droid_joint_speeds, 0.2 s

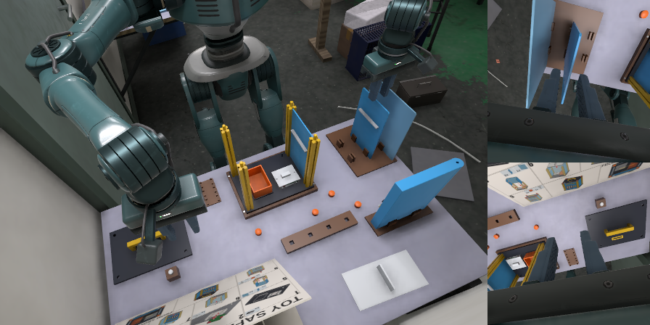R joints 93 32 -86 56 -91 96 27, 605 -275 303, 0 0 -100, -6 -100 0, 32. L joints 113 59 -124 115 94 -74 52, 409 279 233, 0 3 -100, 1 -100 -3, 24. Torso joints 472. Base. Camera 843 -202 768, -57 13 -81, 35 93 -10

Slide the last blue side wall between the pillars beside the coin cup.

[0.00, -0.01, 0.00, -0.01, 0.00, 0.00, -0.01, 0.71, -0.11, -0.05, -0.02, -0.06, -0.04, 0.05, 0.00, 0.79, 0.000, 0.000, 0.000, 0.00]
